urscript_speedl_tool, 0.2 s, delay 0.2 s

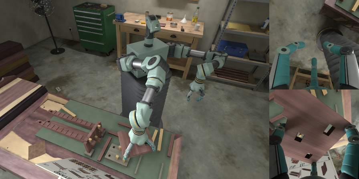R 35 742 380, 0 100 1, 29 0 -96, 142, tips 0 -83 145, 76 43 143, -76 43 143. L 433 739 748, 0 100 0, -85 0 -53, 60, tips 0 38 147, 33 -19 147, -33 -19 147. Base. Camera 969, 2 67 74, 100 -3 0

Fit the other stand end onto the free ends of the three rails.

speedl(in_tool([-0.002, 0.000, 0.000, 0.00, 0.00, 0.00]), a=5) # right
rq_move(3) # right
set_thumb([0.000, 0.000, 0.000]) # right
set_index([0.000, 0.000, 0.000]) # right
set_middle([0.000, 0.000, 0.000]) # right
speedl(in_tool([-0.001, 0.002, 0.000, 0.00, 0.00, 0.00]), a=5) # left
rq_move(147) # left
set_thumb([0.000, 0.000, 0.000]) # left
set_index([0.000, 0.000, 0.000]) # left
set_middle([0.000, 0.000, 0.000]) # left
set_base([-0.205, -0.163, -0.31])
